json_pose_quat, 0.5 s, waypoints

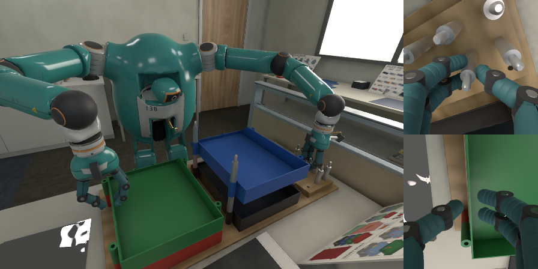R 545 -206 150, 0 7 -100, -13 99 7, 15, tips 0 -17 145, 12 15 146, -12 16 147. L 528 466 88, -4 3 -100, 92 -38 -5, 7, tips 0 13 146, 12 -11 147, -12 -11 147. Base. Camera 947 -125 516, -83 32 -46, 35 94 2
{"right": {"position": [0.545, -0.206, 0.150], "rotation": [0.000, 0.068, -0.997, -0.033], "gripper": 0.015, "thumb": [0.000, -0.017, 0.145], "index": [0.012, 0.015, 0.146], "middle": [-0.012, 0.016, 0.147]}, "left": {"position": [0.528, 0.466, 0.088], "rotation": [0.022, -0.832, -0.555, 0.010], "gripper": 0.007, "thumb": [0.000, 0.013, 0.146], "index": [0.012, -0.011, 0.147], "middle": [-0.012, -0.011, 0.147]}, "base": [0.000, 0.000, 0.000]}

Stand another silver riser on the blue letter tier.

{"right": {"gripper": 0.016, "index": [0.012, 0.016, 0.146], "middle": [-0.012, 0.016, 0.146]}, "left": {"position": [0.528, 0.466, 0.123], "gripper": 0.000, "thumb": [0.000, 0.001, 0.141], "index": [0.012, -0.002, 0.143], "middle": [-0.012, -0.003, 0.143]}}
